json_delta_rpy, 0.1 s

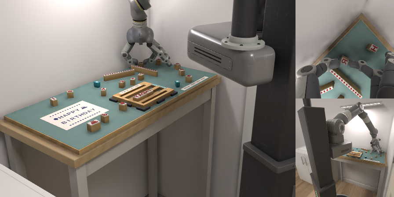R 741 42 898, 18 -9 -98, -37 -93 2, 21, tips 0 -24 157, 30 119 162, 0 20 159, -30 119 161. Base. Camera -675 661 1387, 84 -38 -39, -42 -91 -1

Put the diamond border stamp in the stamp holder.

{"arm": {"position": {"x": 0.0, "y": 0.1, "z": 0.5}, "grip": 0.04, "thumb": {"thumb_x": 0.0, "thumb_y": 1.4, "thumb_z": -0.3}, "index": {"index_x": 0.0, "index_y": -2.6, "index_z": 2.1}, "ring": {"ring_x": 0.0, "ring_y": -2.0, "ring_z": 1.6}}}
